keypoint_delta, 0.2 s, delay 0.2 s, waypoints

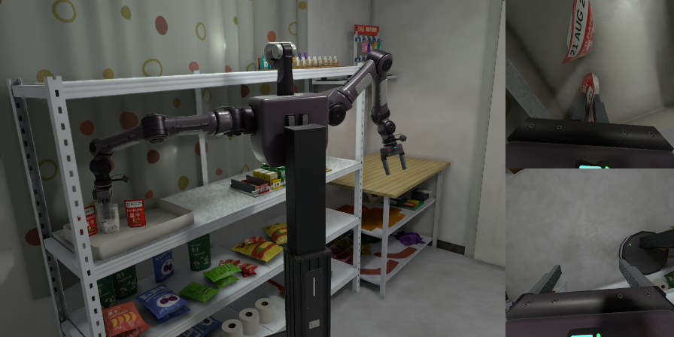R 675 506 1767, 19 95 -23, -85 4 -53, 110. L -625 555 1455, 0 100 0, 28 0 -96, 12. Base. Camera 633, -1 26 97, 100 5 0

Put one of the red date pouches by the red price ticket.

R499500500501500501501500501 L503471498498501505501500497 B500500500
